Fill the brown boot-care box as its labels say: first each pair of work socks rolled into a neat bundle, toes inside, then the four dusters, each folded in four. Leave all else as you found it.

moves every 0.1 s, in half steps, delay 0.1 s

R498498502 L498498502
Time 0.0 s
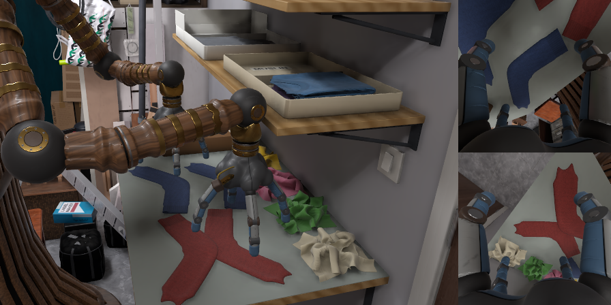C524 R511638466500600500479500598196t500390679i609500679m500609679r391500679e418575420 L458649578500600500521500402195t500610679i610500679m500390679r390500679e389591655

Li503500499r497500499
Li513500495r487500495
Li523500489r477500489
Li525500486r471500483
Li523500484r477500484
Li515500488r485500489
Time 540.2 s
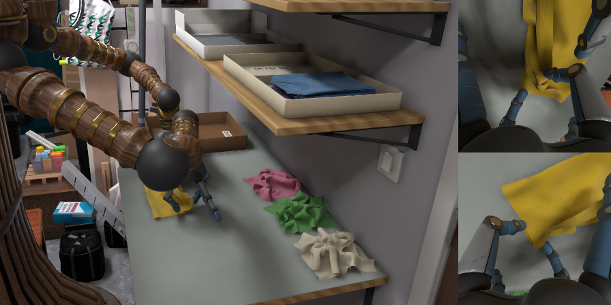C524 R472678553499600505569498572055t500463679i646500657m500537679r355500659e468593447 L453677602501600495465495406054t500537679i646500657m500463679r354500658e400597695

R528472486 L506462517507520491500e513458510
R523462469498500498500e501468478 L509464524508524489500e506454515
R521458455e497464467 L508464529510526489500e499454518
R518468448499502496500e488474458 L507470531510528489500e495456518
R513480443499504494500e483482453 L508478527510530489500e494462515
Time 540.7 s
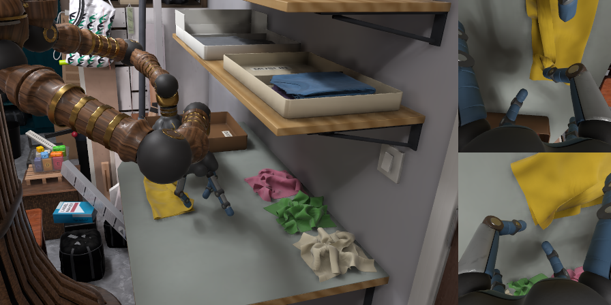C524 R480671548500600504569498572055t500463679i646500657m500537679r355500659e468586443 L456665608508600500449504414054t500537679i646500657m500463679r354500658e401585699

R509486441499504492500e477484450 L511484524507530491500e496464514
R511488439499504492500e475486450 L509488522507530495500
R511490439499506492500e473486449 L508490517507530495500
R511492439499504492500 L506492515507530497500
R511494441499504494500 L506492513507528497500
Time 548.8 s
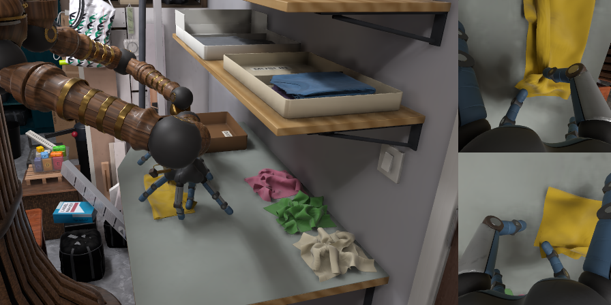C524 R470680546498599490522510597054t500463679i646500657m500536679r355500659e473583452 L455679606490596476462474411054t500537679i646500657m500464679r354500658e393596699

L505500523
L503498521m500499501
L503498519
hold
hold
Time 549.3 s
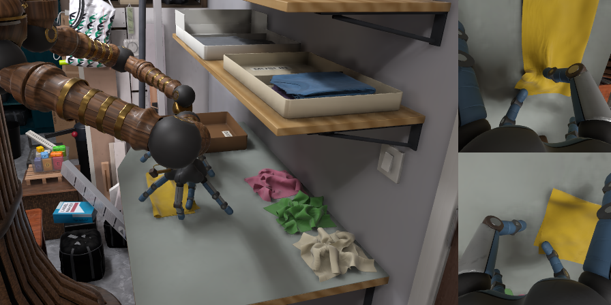C524 R470680546498599490522510597054t500463679i646500657m500537679r355500659e473583452 L456679612490596476462474411053t500537679i646500657m500464679r354500658e391594701

hold
Lm500498500
R500498498 L498496500
R498478498498504500500 L498482500502504498500
R499458494500510498500 L496468499505508497500
R507456483505516495500m501499499 L494468497505512497500m500501500
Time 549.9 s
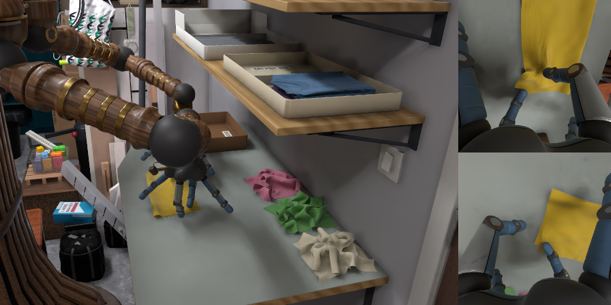C524 R471677546498599490525511596059t500463679i646500657m498541680r355500659e474582452 L456677612490597477460475412055t500537679i646500657m500462679r354500658e391593702

R515464466508520489500m501496498 L495474495503516494500m500501500
R530472446510522487500m502496498e471482425 L497480493505518493500e516478500
R543476430512524486500m501497499e459482409 L497482493505518491500e516476500
R552480421514526486500e448486403 L497484491505520491500
R554482421513526484500 L496484489505522491500
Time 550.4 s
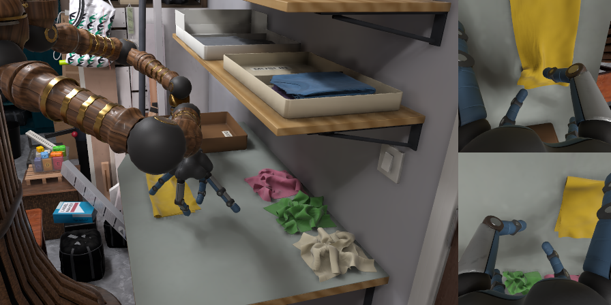C524 R479669533507600499545498589055t500463679i646500657m500538679r355500659e467577435 L456671611494598483445482419054t500537679i646500657m500463679r354500658e394587703

R551484433511522481500 L498486490505520491500
R543486446511520479500 L498490490503520490500
R539488455510518477500 L498494490503518490500
R536492463510516477500 L498494488503516492500
R533494469507514479500 L498496488505516493500
